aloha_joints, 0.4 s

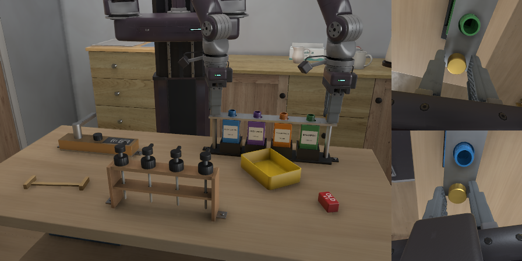R joints -42 50 31 63 0 36 -53, 409 123 133, -1 -1 -100, 100 9 -1, 34. L joints 30 58 19 67 1 37 52, 480 430 132, -1 -1 -100, -99 12 1, 33. Torso joints 846. Base. Camera 1367 83 453, -93 -2 -38, -1 100 -2
[0.523, 1.006, 0.340, 1.164, 0.011, 0.643, 0.916, 0.35, -0.731, 0.880, 0.545, 1.104, -0.007, 0.626, -0.925, 0.36, 0.846, 0.000, 0.000, 0.000]

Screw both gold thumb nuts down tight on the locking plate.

[0.525, 0.999, 0.347, 1.170, 0.018, 0.631, 1.801, 0.35, -0.734, 0.877, 0.545, 1.112, -0.018, 0.616, -1.806, 0.36, 0.846, 0.000, 0.000, 0.000]
